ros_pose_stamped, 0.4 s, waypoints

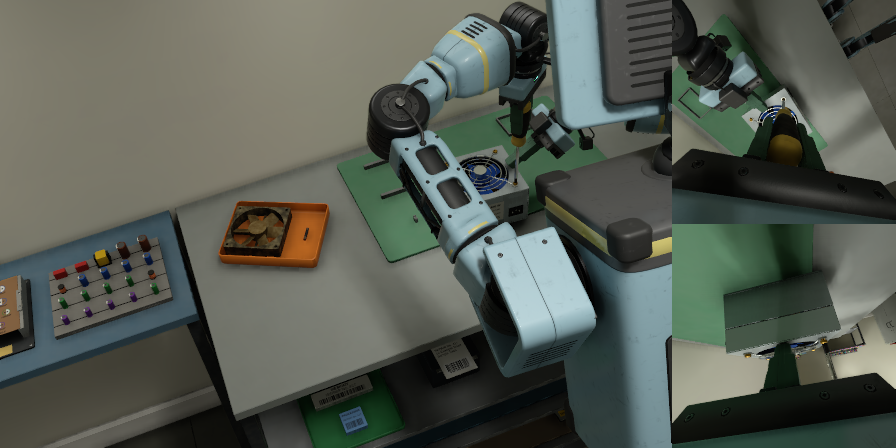R 553 22 113, 2 81 -59, -100 2 0, 0. L 494 38 268, 0 0 -100, -67 74 0, 31. Base. Camera -572 575 1235, 69 -10 -71, -26 -96 -13
right_pose: {position: {x: 0.5534, y: 0.0220, z: 0.1126}, orientation: {x: -0.623, y: 0.639, z: 0.315, w: 0.323}}
right_gripper: {position: 0.0000}
left_pose: {position: {x: 0.4945, y: 0.0379, z: 0.2678}, orientation: {x: 0.360, y: -0.933, z: 0.001, w: 0.001}}
left_gripper: {position: 0.0306}
base: {forward: 0.0000, left: 0.0000, turn_left: 0.000}

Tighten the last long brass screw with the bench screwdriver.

right_pose: {position: {x: 0.5533, y: 0.0215, z: 0.1049}, orientation: {x: -0.625, y: 0.642, z: 0.313, w: 0.316}}
left_pose: {position: {x: 0.4944, y: 0.0429, z: 0.2647}, orientation: {x: -0.114, y: -0.993, z: 0.002, w: 0.001}}
left_gripper: {position: 0.0000}
base: {forward: -0.0001, left: 0.0001, turn_left: 0.000}
